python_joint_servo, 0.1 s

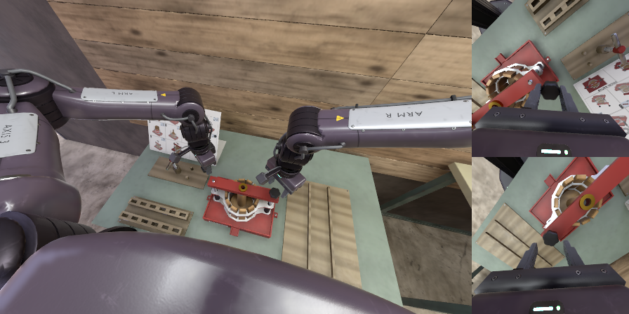R joints 108 20 -118 112 -64 8 -141, 400 -55 271, 0 0 -100, 64 77 0, 52. L joints 95 51 -110 112 -74 -3 109, 429 220 243, 1 0 -100, 65 76 1, 36. Torso joints 861. Base. Camera 127 20 796, 56 15 -82, 26 -97 0
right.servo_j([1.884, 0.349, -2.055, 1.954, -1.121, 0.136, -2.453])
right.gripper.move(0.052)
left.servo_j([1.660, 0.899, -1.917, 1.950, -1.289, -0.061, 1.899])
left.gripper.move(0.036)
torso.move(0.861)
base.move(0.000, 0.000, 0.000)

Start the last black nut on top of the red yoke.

right.servo_j([1.882, 0.348, -2.057, 1.952, -1.119, 0.134, -2.454])
left.servo_j([1.686, 0.863, -1.932, 2.015, -1.291, -0.050, 2.372])
left.gripper.move(0.026)
